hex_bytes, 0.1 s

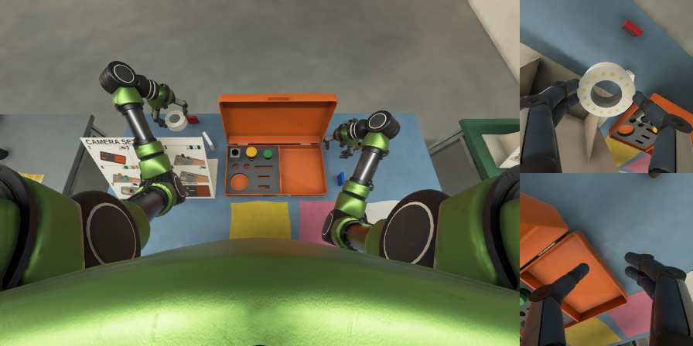R 317 739 389, 0 100 0, 89 0 -46, 50, tips 0 -33 145, 12 34 147, -12 34 147. L -338 651 485, 0 100 0, 88 0 47, 72, tips 0 45 145, 12 -44 146, -12 -44 146. Base. Head 0 69. Camera 854, 0 93 36, 100 0 0

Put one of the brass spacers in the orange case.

90984A8198007FE8749A68008008008008008008008008008008008008008008008C6800800800800800800800800800800800800800800
